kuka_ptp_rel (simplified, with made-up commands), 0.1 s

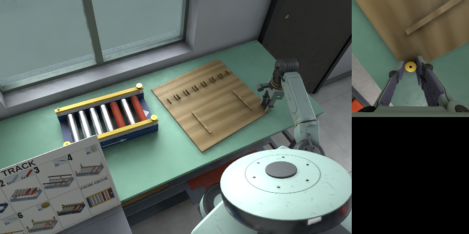R joints 108 101 -82 73 -81 101 -84, 428 -566 29, 0 0 -100, 78 -62 0, 28. Torso joints 605. Base. Camera 132 344 1083, 40 -42 -81, -67 -74 5

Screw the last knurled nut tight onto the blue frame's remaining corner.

GRIP(13.1)
